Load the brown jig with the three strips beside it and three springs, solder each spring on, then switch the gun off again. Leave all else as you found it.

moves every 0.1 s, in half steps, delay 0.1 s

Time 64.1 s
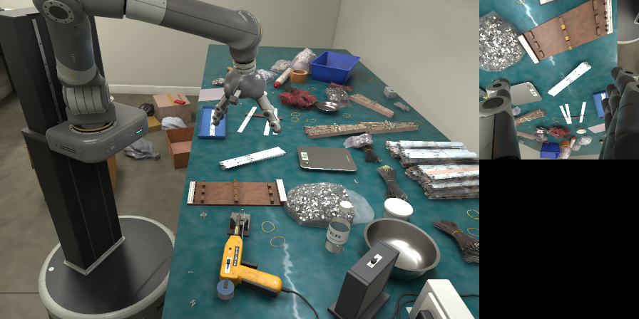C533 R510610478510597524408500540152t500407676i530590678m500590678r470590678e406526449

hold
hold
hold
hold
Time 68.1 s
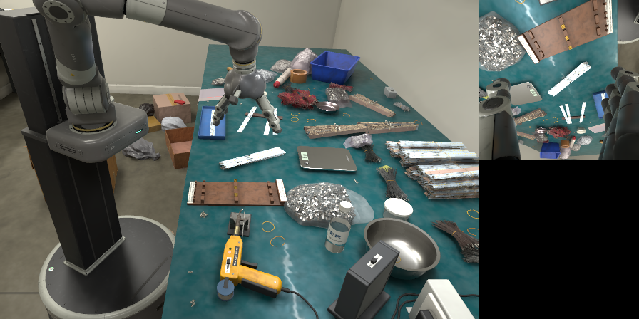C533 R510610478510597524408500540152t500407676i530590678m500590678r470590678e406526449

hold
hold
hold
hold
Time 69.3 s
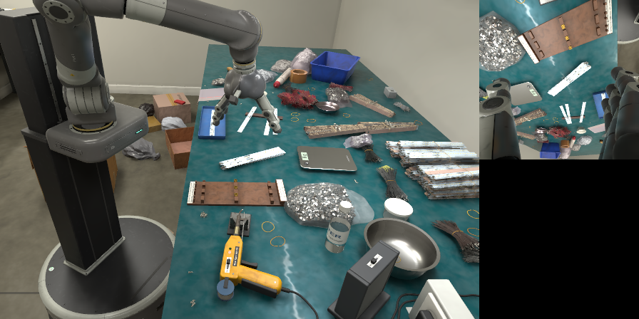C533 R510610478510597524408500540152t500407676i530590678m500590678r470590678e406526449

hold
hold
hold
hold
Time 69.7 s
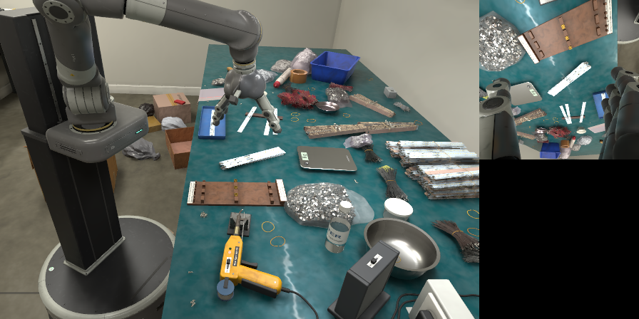C533 R510610478510597524408500540152t500407676i530590678m500590678r470590678e406526449

hold
hold
hold
hold
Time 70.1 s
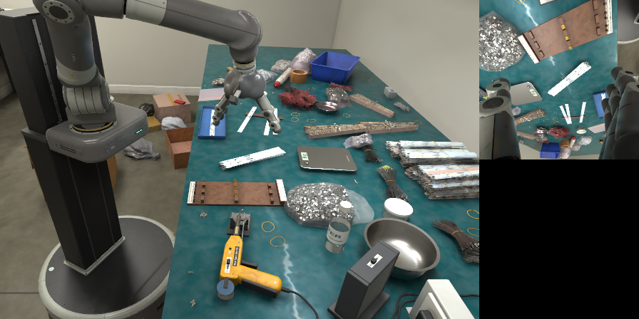C533 R510610478510597524408500540152t500407676i530590678m500590678r470590678e406526449

hold
hold
hold
hold
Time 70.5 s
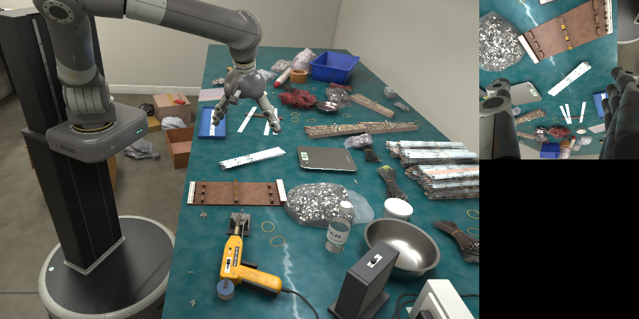C533 R510610478510597524408500540152t500407676i530590678m500590678r470590678e406526449

hold
hold
hold
hold
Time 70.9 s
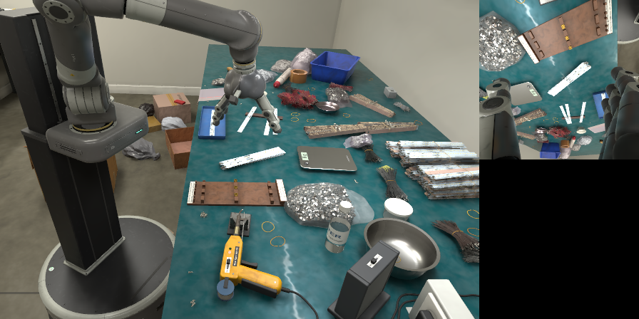C533 R510610478510597524408500540152t500407676i530590678m500590678r470590678e406526449

hold
hold
hold
hold
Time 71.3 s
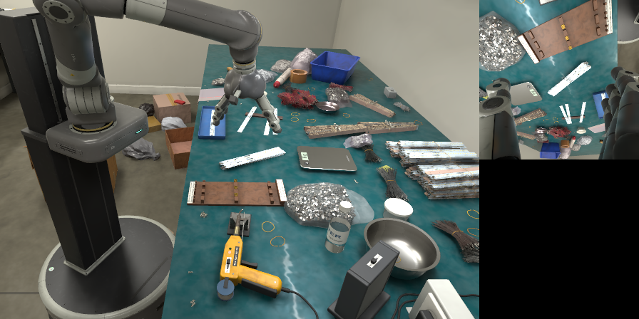C533 R510610478510597524408500540152t500407676i530590678m500590678r470590678e406526449

hold
hold
hold
hold
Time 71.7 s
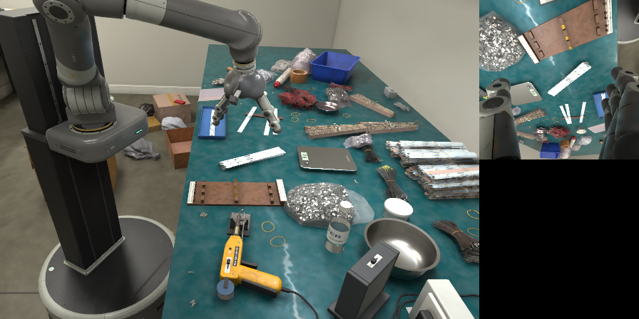C533 R510610478510597524408500540152t500407676i530590678m500590678r470590678e406526449

hold
hold
hold
hold
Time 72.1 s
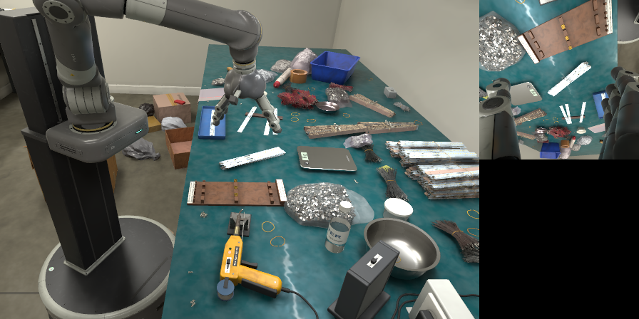C533 R510610478510597524408500540152t500407676i530590678m500590678r470590678e406526449

hold
hold
hold
hold
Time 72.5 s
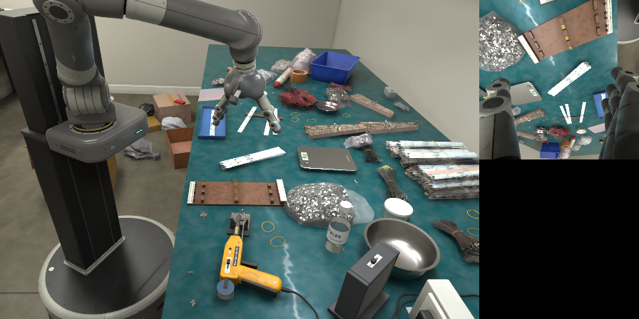C533 R510610478510597524408500540152t500407676i530590678m500590678r470590678e406526449

hold
hold
hold
hold
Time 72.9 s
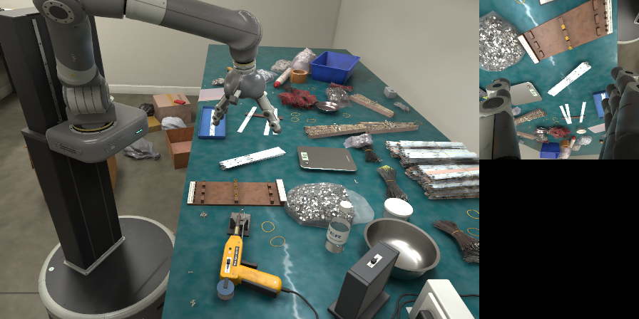C533 R510610478510597524408500540152t500407676i530590678m500590678r470590678e406526449

hold
hold
hold
hold
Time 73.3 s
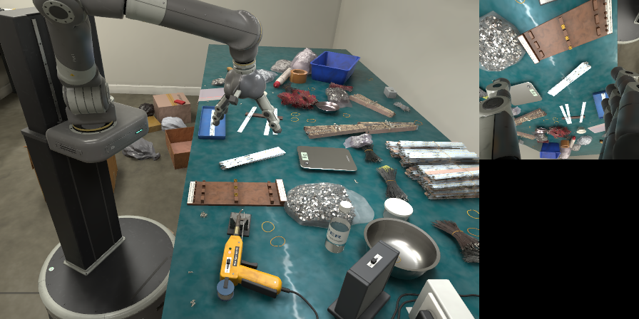C533 R510610478510597524408500540152t500407676i530590678m500590678r470590678e406526449

hold
hold
hold
hold
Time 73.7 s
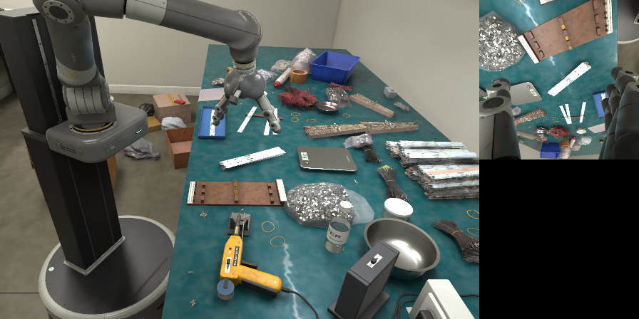C533 R510610478510597524408500540152t500407676i530590678m500590678r470590678e406526449

B500500501
B502500507
B505500517
B508500529
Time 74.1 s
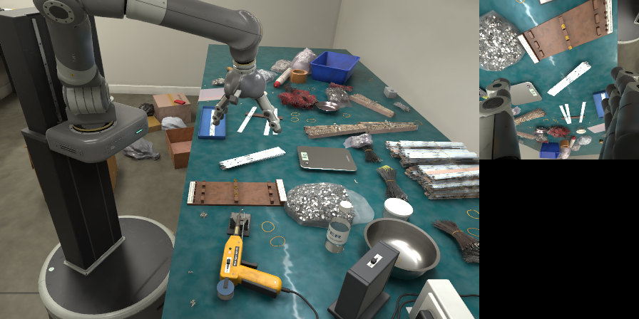C533 R510610480510597524408500538152t500407676i530590678m500590678r470590678e408526449

B511500539
R499500503 B514501549
R501500502 B517501558
R502500503 B519501565
